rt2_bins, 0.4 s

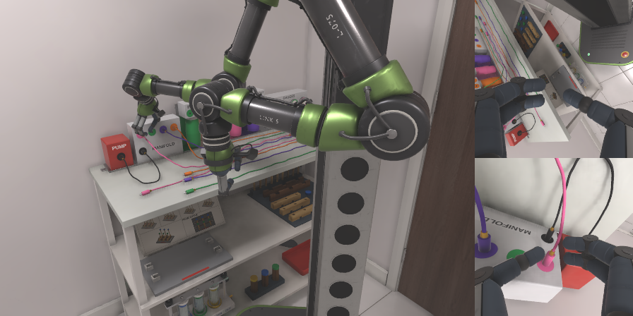R 576 -386 153, 21 -7 -98, 37 93 2, 22, tips 0 -20 130, 12 19 130, -12 19 131. L 171 92 208, -14 -62 -77, 11 76 -64, 21, tips 0 20 130, 12 -18 131, -12 -18 131. Base. Camera 70 847 591, 11 -91 -40, -99 -10 -4

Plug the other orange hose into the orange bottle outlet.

0 98 140 112 130 124 186 210 128 128 128 128 128 128 128 128 128 128 128 128 128 128 128 212 128 128 128 128 128 128 128 128 128 128 128 128
